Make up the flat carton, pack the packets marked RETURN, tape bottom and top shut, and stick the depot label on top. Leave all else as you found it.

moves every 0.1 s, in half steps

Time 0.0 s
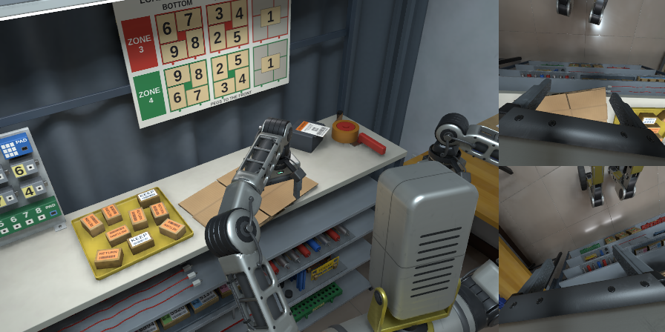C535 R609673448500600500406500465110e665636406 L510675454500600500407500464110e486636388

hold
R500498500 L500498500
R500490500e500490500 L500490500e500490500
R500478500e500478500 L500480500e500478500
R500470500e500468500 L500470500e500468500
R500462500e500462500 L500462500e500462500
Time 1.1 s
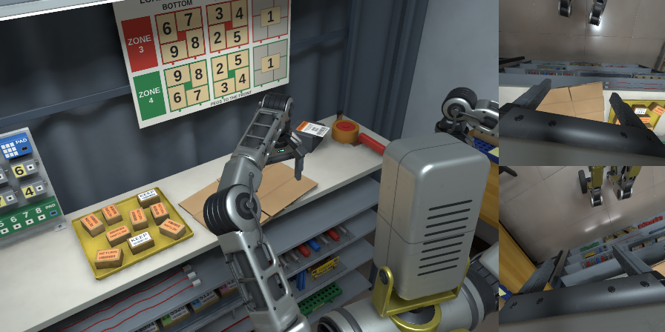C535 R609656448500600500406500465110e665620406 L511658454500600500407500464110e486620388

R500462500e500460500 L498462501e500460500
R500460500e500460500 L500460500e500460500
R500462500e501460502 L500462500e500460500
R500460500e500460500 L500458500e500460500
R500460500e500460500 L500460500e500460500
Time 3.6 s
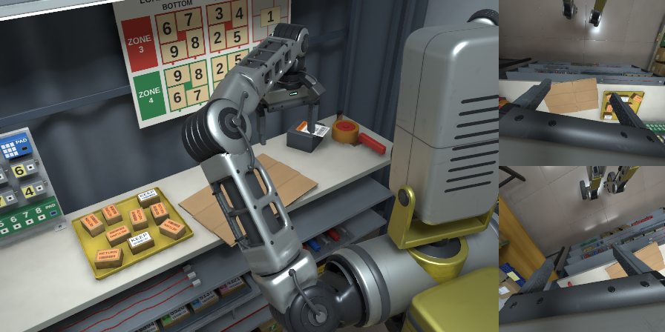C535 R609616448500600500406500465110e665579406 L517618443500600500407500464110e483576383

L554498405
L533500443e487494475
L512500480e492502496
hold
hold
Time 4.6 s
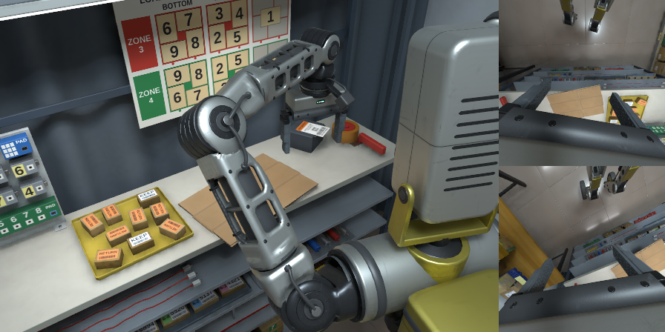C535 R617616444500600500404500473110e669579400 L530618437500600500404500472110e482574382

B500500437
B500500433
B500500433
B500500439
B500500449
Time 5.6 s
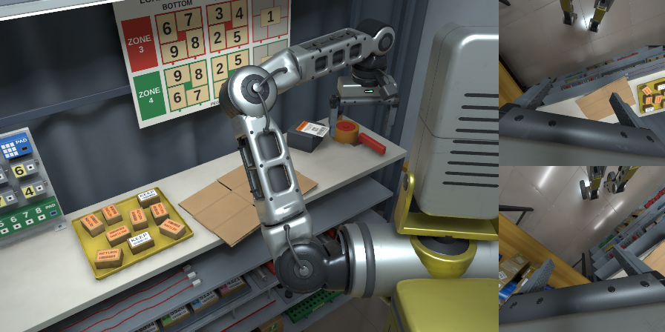C535 R641616429500600500400500502110e678579368 L556618447500600500400500502110e495574410

B532500501
B542500500
B551500500
B557500500
L500500503 B562500500
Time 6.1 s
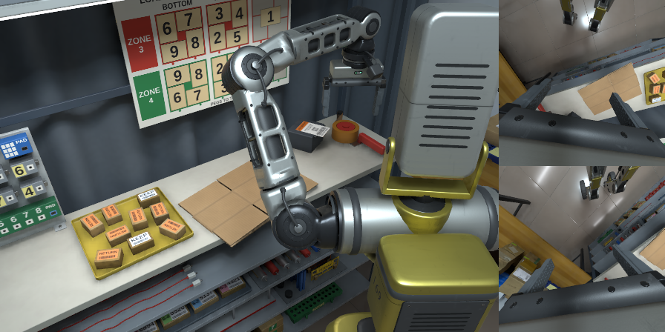C535 R641616455500600500400500502110e678579392 L556618473500600500400500501110e495574433

B566500500
B567500500
B565500500
B562500500
B558500500
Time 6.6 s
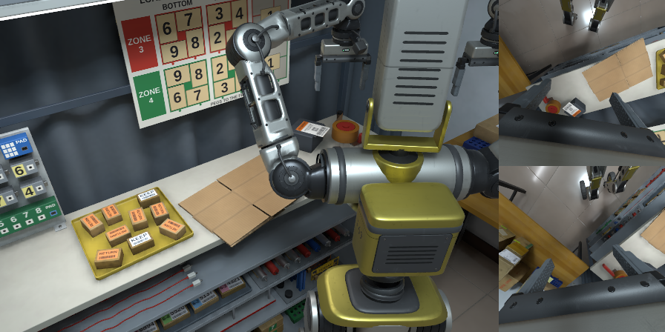C535 R642616491500600500400500502110e679579428 L557618509500600500400500501110e495574469

B551500500
B543500500
B533500500
B523500500
B511500500
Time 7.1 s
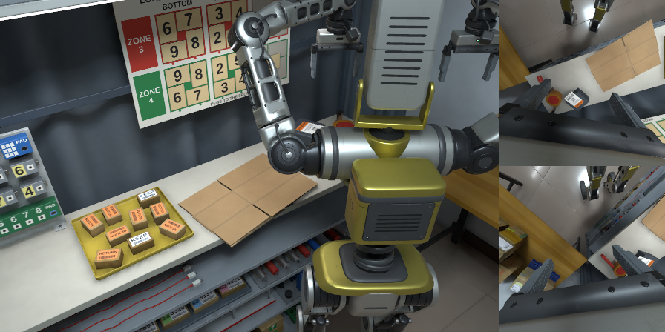C535 R642617510500600500400500502110e679579449 L557619528500600500400500501110e496574490

B503500504
B499500514
B499500528
B500500542
R497500503 L497500503 B501500553
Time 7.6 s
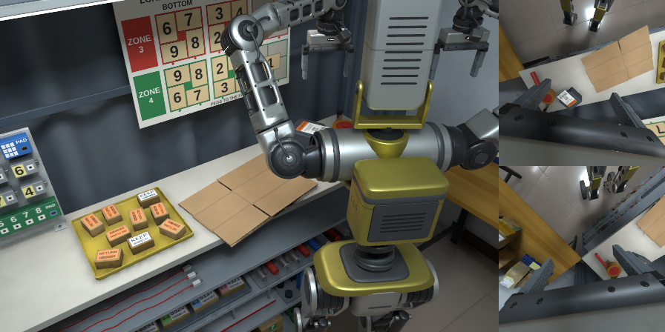C535 R635616516500600500400500492110e678579458 L548618526500600500400500492110e492574485

L497500500 B501500562
B500500569
L499500498 B500500573
B500500574
B500500572
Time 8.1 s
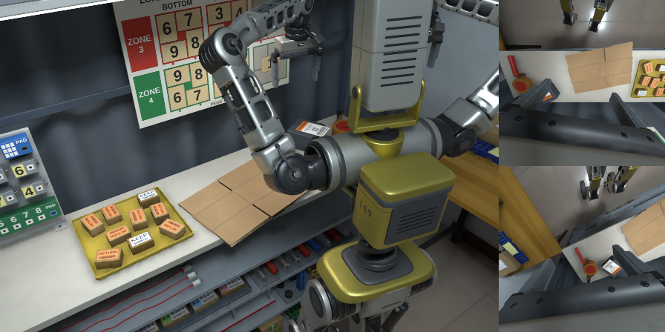C535 R611616530500600500406500466110e668579485 L526618516500600500406500466110e482574463

B500500568
R500500500 B500500560
B500500550
B500500539
L501500502 B500500526
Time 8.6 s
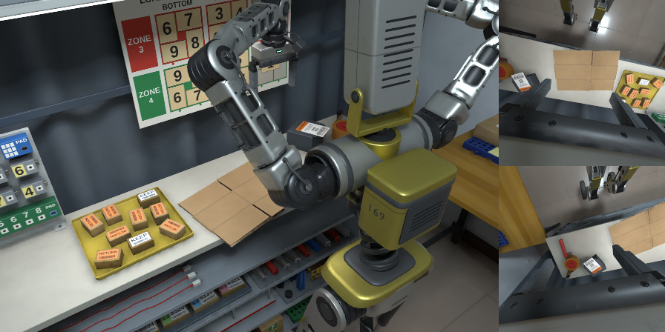C535 R593616536500600500414500449110e656579504 L511618506500600500415500448110e478574443

R503500500 B500500512
R504500499
L503500500
hold
hold
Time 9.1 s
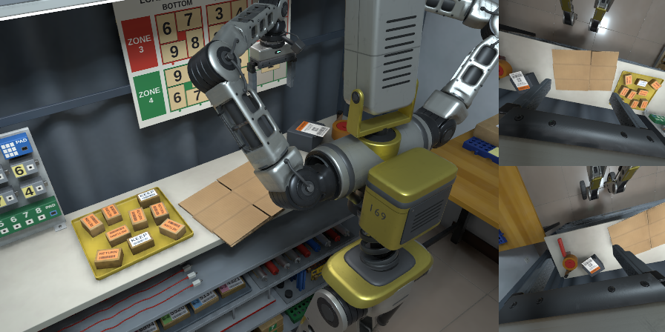C535 R592616536500600500415500448110e655579506 L511618505500600500415500447110e479574441

R494496499489534517500 L481528493503512500489
R493492501477570535500 L462554485504526499479
R490490503472584542500 L453564482504530499500
R490488506472584542500 L453564482504530499489e449534470
R493486511471582543500e549542477 L455564480504530499500e453536469
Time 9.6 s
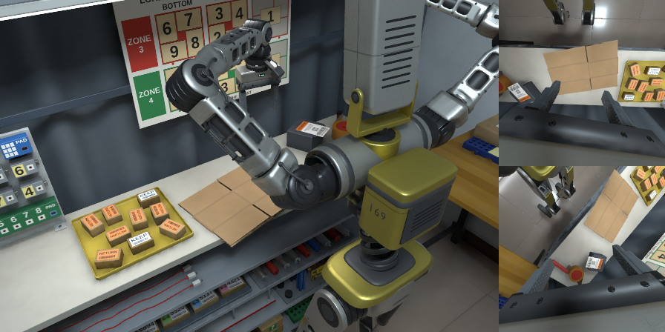C535 R590614537464593490407465512110e664586504 L500633501501600504405502468078e468581436

R497482518469580544500 L456562482506530501490e453540469
R502480530465578545500 L455564483506530501500e456542469
R506476539462576545500 L455564483504528499489
R511474548459572547500 L456564482504528499500
R516472554459570550500e533544467 L455564480506530501490
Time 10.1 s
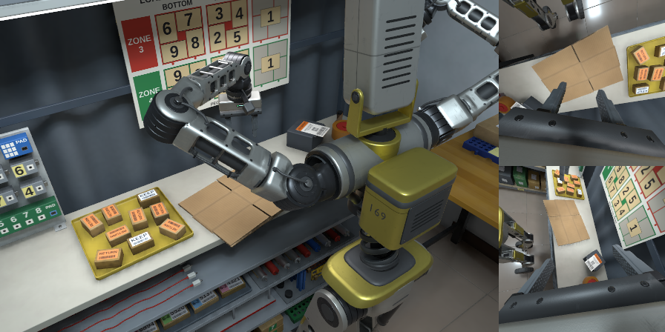C535 R591608547424565502461453579110e676601498 L488650496504600508400504496047e456593427

R518476558454568551500e525528458 L455562480506530501500
R518484558451566551500e518518453 L455562480504530499489
R516498557449560551500e514514460 L455564483504530499500
R513512557444556552500 L455564483504528499489
R512526558438550554500 L456562482506528501500
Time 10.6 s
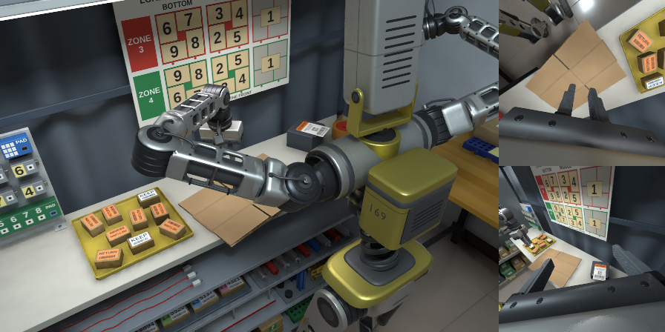C535 R595607563409531527528498596110e681606488 L476668491507599512403504524025e448607418

R509536558435546557500 L456564482506530501490
R509540558435544557500 L456564482504530499500
R509544555434544555500 L455564480504530499493e493536467
R500552547433542554500 L455564480506530501500e495538465
R488562536430538551500 L455562480507530499494e496544467
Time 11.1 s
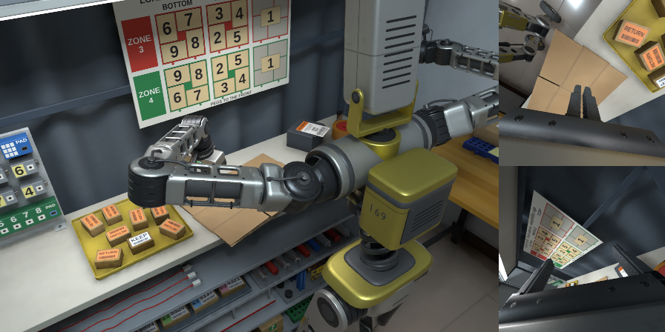C535 R596619577415509552543570557110e683611487 L464685485512598514414503550000e446618408

R471576519426534549500 L453560482507530499500e498538473
R457590505422532547500 L452560480506532501500e499532477
R448598497421530545500 L451558479506534501500e500526482
R445600494419528544500 L452552480506532501500
R443600491419528544500 L471532488503520500500
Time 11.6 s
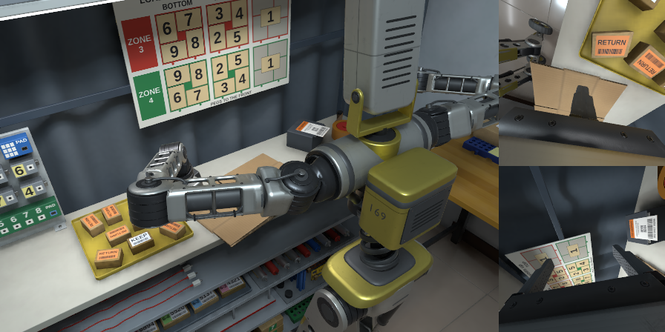C535 R584644577426520565510598481110e683623498 L452700480516597515432500573000e446627402

R440600488420528541500 L491512495
R431594477422528531500
R419592466423526523500
R410588455422526516500
R408586449422524510500
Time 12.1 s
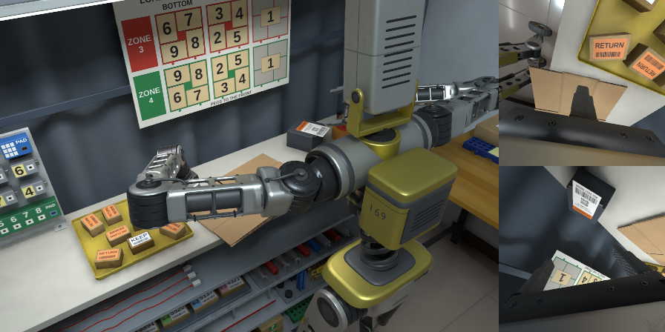C535 R562669568435550557476558422110e672634522 L451701480516597515432500574000e446627402

R405584446421522509500e403528599
R404582445423522507500
R407574448425526500500
R412568451424530490500
R418556459424532475500
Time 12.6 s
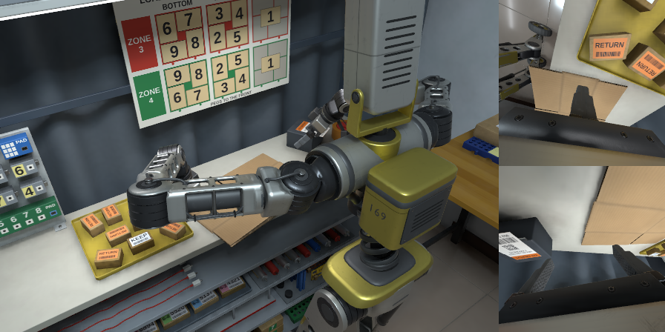C535 R538690554447582524453496412110e642642545 L451701480516598515432500574000e446627402

R427546462423532460500e353502545
R431536461423530455500e348502528
R437528462430528457500e357508510
R460516474456518472500e409504500
R484506490483508489500e465502498
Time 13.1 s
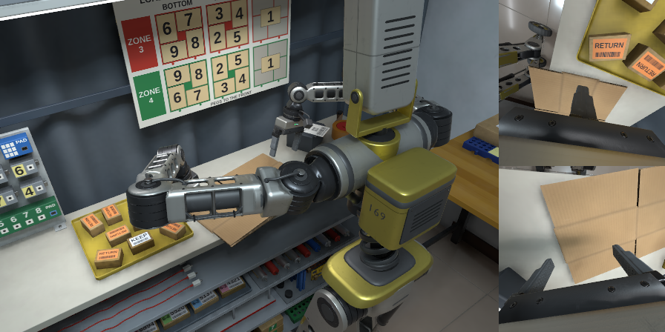C535 R523697545480596482429473435110e607644551 L451701480517597515432500574000e446627402

hold
hold
hold
hold
L501500502e499512496
Le499520493
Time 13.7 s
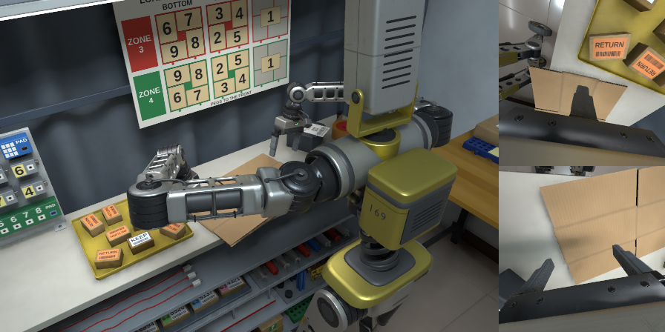C535 R523697545480596482429473435110e606644551 L451701480517597515432500574000e445628402

Le499522496
Le501522492
Re500500500 Le502524493
Re500500500 Le502526493
Le503524495
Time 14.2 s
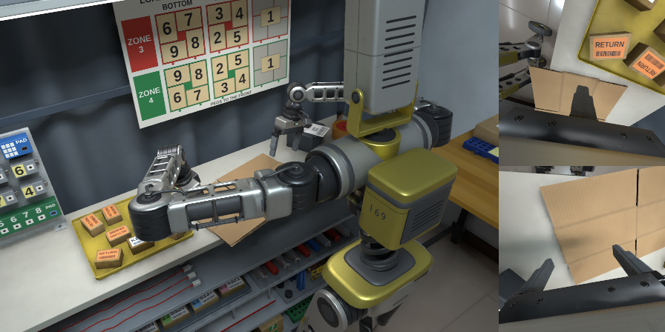C535 R523697545480596482429473435110e606644551 L451701480517597515432500574000e446635401

Le502518496
L500500500e503522495
Le503526495
hold
Le503522497
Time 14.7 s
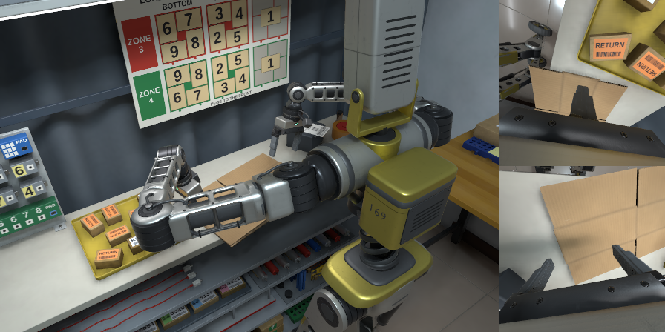C535 R523697545480596482429473435110e606644551 L451701480517597515432500574000e446640400

Le503526497
Le504528499
Le504526499
Le504524499
Le506530501
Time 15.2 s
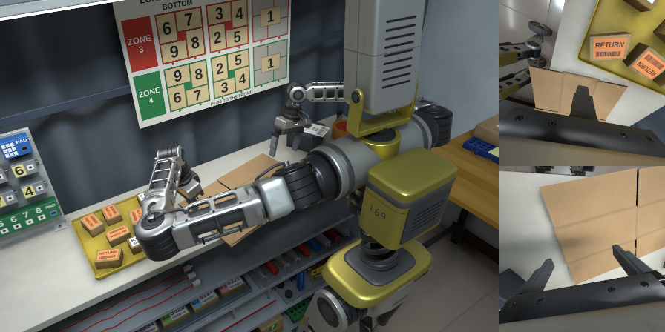C535 R523697545480596482429473435110e606644551 L451701480517597515432500574000e447647400

Le507532499
Le508534501
Le511540504
hold
hold
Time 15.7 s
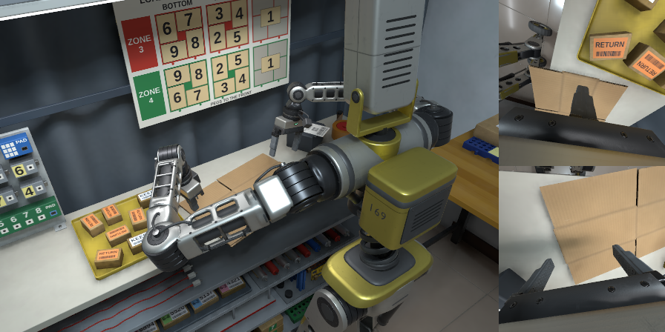C535 R523697546480596482429473435110e606644551 L451701480517597515432500574000e449656400

hold
R499524498 L500528500
R496548498 L501556502
R495560497500498500500 L504570502
R496558498 L504566502
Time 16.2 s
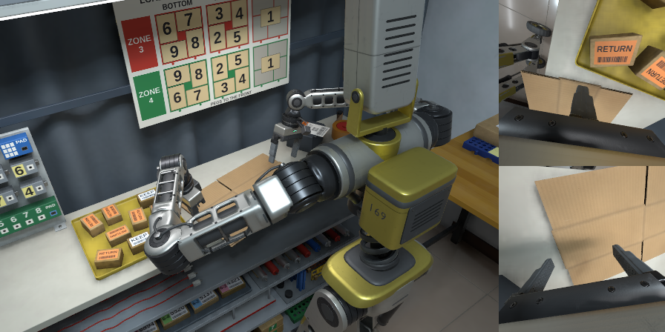C535 R522705545480596481429473435110e605648550 L452711480517597515432500574000e450659400

R497550497 L504554502
R497540497 L503538503
R487522490 L507522505
R479506481 L508510506
R475490476 L504502505
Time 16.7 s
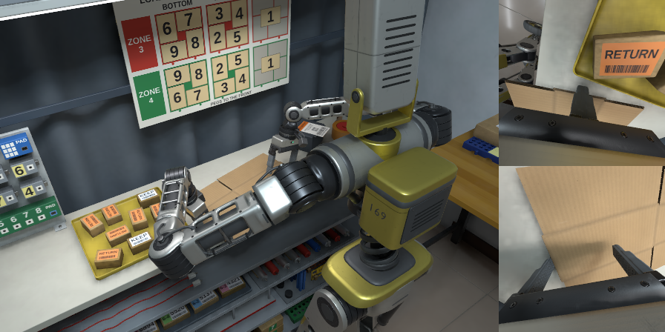C535 R520714543480596482429473434110e602653548 L453720481516598515432500574000e452662401

R475478476
R475466476 L508498506503500497500
R478458477
R479452475495498507500e493480504
R478446477e493478504
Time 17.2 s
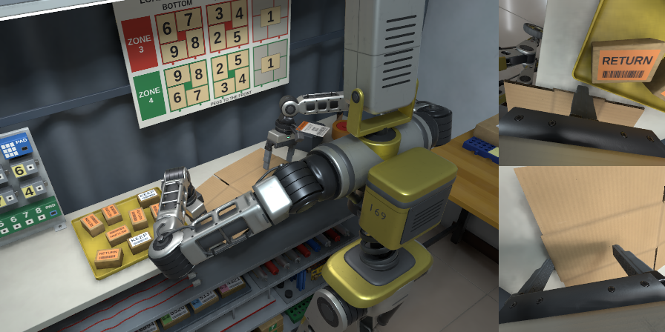C535 R517706541482597484428476434110e599648549 L452720480515598513432500573000e452662401

R477444475e493474504
R478446477e491478502
R483464480
R487482485
hold
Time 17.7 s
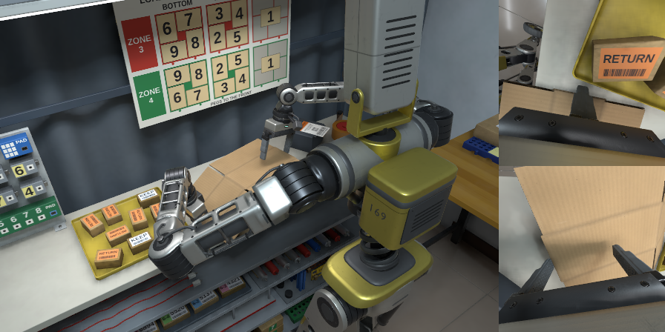C535 R515695539482597484429475434110e597643549 L452720480515598514432500573000e452662401

hold
hold
R477472475499500506500 L511496509
R465442461505500509500 L512494514506502492500
R470432465513502513500 L526492538513506487500
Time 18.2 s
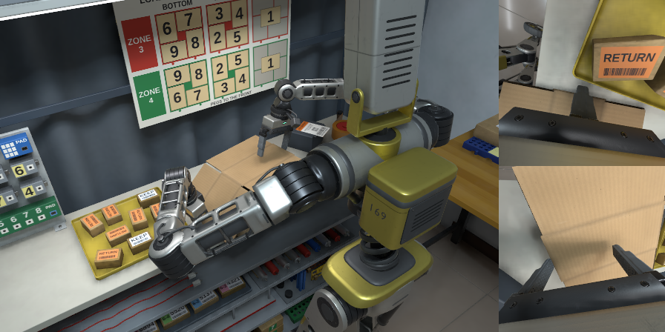C535 R512688536480597487429476434110e594639549 L452720481516598515432500574000e452662401

R489442481519508513500 L543490563516508482500
R503454497519512513500 L554490580517512480500
R509470508516512513500 L558494585518514477500
R513482515516512513500 L555494584518512477500
R517488520516514510500 L556492586518512477500
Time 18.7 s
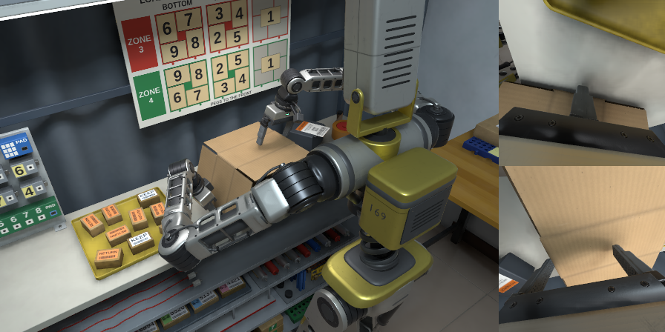C535 R513676536472596507424483437110e598632550 L464719499534591525440501580000e454671414

R518494524515514508500 L556494586516512479500
R515496524512512508500 L550492578516512479500
R500500513508510506500e506494501 L523476549513510484500
R485504497505506503500e485494497 L489460515509506489500
R472506485e469498494 L457446486508502491500
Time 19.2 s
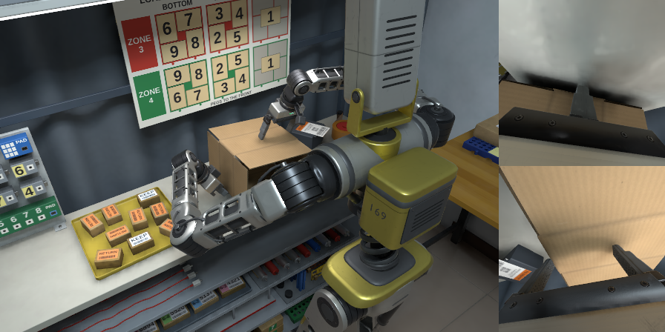C535 R514674540469593521419486443110e600630550 L471714514549581531447500585000e457675426

R464510478e462500492 L436440465509498492500
R458514475 L422436456517494486500
R457520473497502500500 L416436453525494479521
R453530472 L428444458531492474500
R450538469 L451452466534492472540
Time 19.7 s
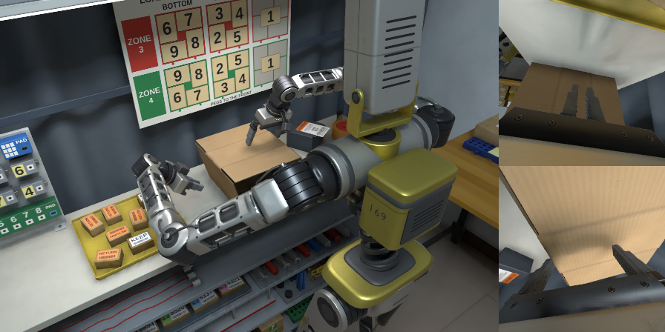C535 R503676533470593523419487443109e587630547 L452697503559566547443492582021e453669414

R448546466497500500500 L468462474535492470529
R452550467 L479470481534492472500
R473540481 L489484491521494482500
R491516495 L497494497
hold
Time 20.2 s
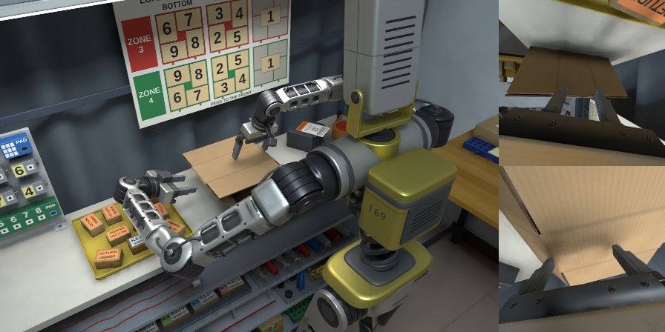C535 R493684527471593522419488443110e576634542 L447691498566541563436485576050e456672407

R500502500
hold
hold
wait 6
R498502501
hold
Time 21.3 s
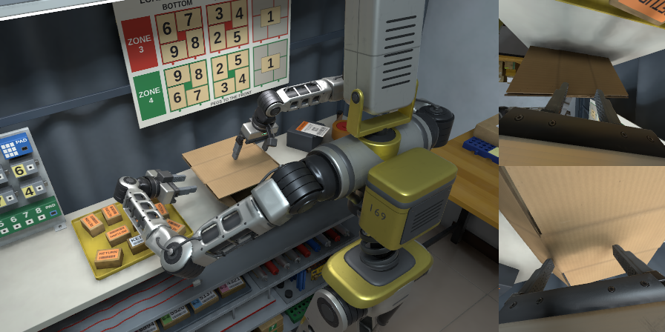C535 R493684527470593522418487444110e577634543 L447691498566541563436485576050e456672407

R499502498
hold
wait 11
R497502500
hold
hold
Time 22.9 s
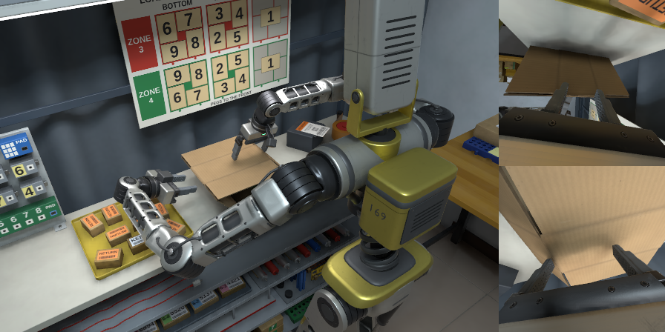C535 R493684527470593522418487444110e576634542 L447691498566541563436485576050e456672407

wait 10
R499502498
hold
hold
hold
hold
hold
R504498502
R522480513
R542462525
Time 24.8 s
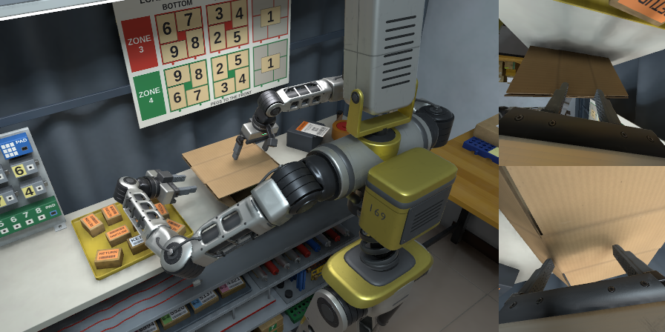C535 R495683528470593522418487444110e578634543 L447691498566541563436485576050e456672407

R554458533e557476525
R558464535498500501500e565476524
R559470537
R562474537
R558474535
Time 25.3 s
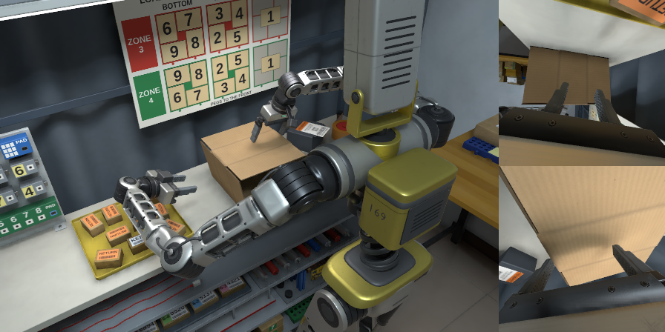C535 R510674537469593521419486444110e595629549 L447691498566541563436486576050e456672407

R548474530498500501500
R531484518
R512492508
R501498502499500498500
R500500500 L500500500
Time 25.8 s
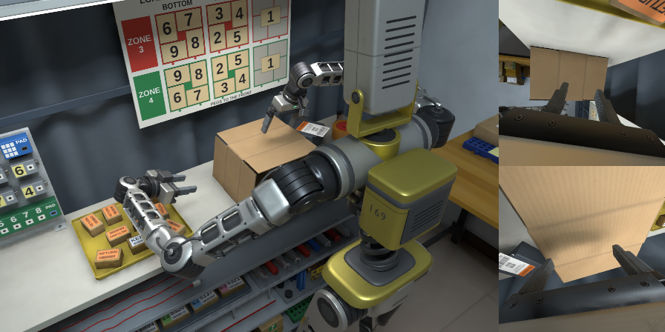C535 R517670542469593520419485444110e603628551 L447691498566541563436485576050e456672407

hold
hold
hold
hold
hold
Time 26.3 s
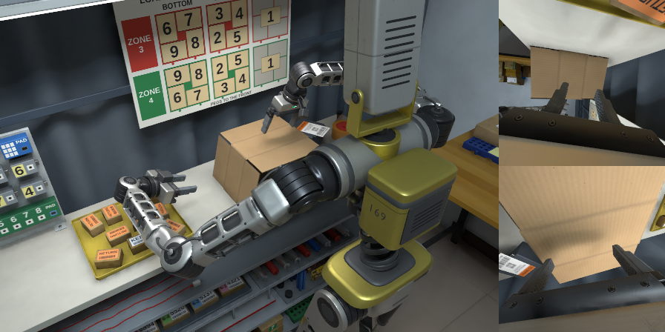C535 R517670542469593520419485444110e603628551 L447690498566541563436485576050e456672407

hold
R519498507496500498500 L535526523478504521500
R540496516493500498500 L570552543457510542500
R551496520490502498500 L585558552450512550500
R547498518489502499500 L578556550450512550500
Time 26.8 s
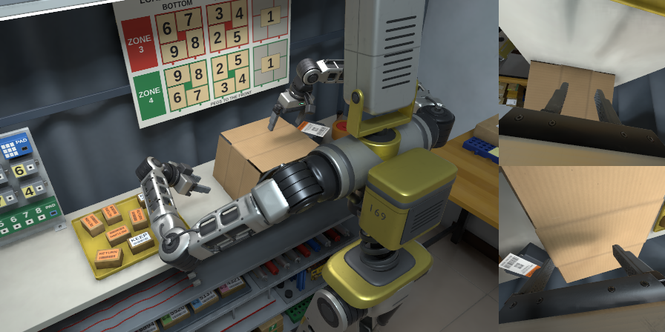C535 R524669545470594516418483445110e610629551 L459699506556570545444491582050e454671414

R534504513490502498500 L566558541457510542500
R523512509493502498500 L554562536467506533500
R503524500 L538568523481504518500
R485532492 L524568514
R477522485e477504501 L518548509
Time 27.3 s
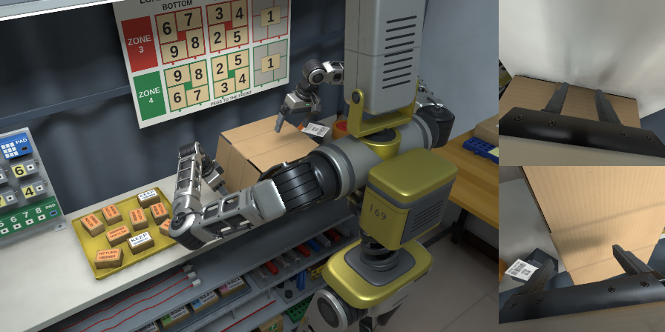C535 R528674546471595511417481447110e614632552 L472716514538590522450500587050e457674430

R477508485e477496501 L518518509
R484504490e484496500 L511500507502500499500
R485508492504500502500 L504498502503500495500
R469508484513498503500 L506496501510496484500
R450506474517496504500 L506488498515494474500
